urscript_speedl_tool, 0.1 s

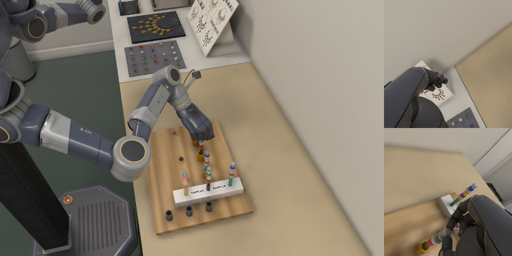R 19 825 700, 6 100 2, 73 -3 -68, 2, tips 17 34 106, 19 58 108, 6 45 63, -10 42 56, -22 42 51. L -156 557 1149, 0 100 0, -97 0 -23, 96, tips 15 12 123, 21 -106 124, 4 -106 125, -13 -107 122, -28 -104 102. Base. Camera 974, -1 74 67, 100 1 0

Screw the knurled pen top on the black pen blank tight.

speedl(in_tool([-0.003, -0.007, -0.001, -0.02, -0.02, 0.35]), a=5) # right
rq_move(255) # right
set_thumb([0.000, 0.000, 0.000]) # right
set_index([0.000, 0.000, 0.000]) # right
set_middle([0.000, 0.000, 0.000]) # right
set_ring([0.000, 0.000, 0.000]) # right
set_little([0.000, 0.000, 0.000]) # right
speedl(in_tool([0.000, 0.000, 0.000, 0.00, 0.00, 0.00]), a=5) # left
rq_move(0) # left
set_thumb([0.000, 0.000, 0.000]) # left
set_index([0.000, 0.000, 0.000]) # left
set_middle([0.000, 0.000, 0.000]) # left
set_ring([0.000, 0.000, 0.000]) # left
set_little([0.000, 0.000, 0.000]) # left
set_base([0.000, 0.000, 0.00])
